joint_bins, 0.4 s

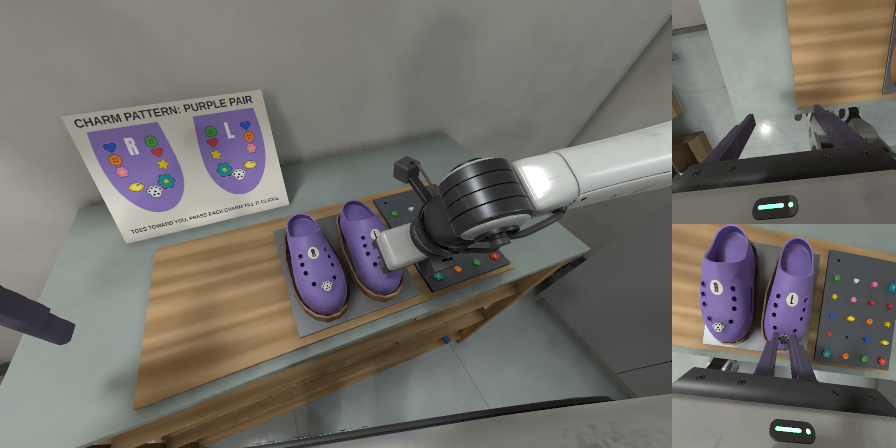R joints 106 46 -111 138 -109 73 82, 380 -144 934, 33 7 -94, 22 -97 1, 20. L joints 107 94 -85 135 -75 106 -124, 271 369 1022, 0 0 -100, 22 -98 0, 110. Torso joints 369. Base. Head -7 49. Camera 147 -9 1334, 65 -8 -76, -12 -99 0

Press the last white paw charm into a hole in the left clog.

118 125 123 121 116 123 128 21 128 127 128 127 128 128 128 219 128 128 128 128 128 128
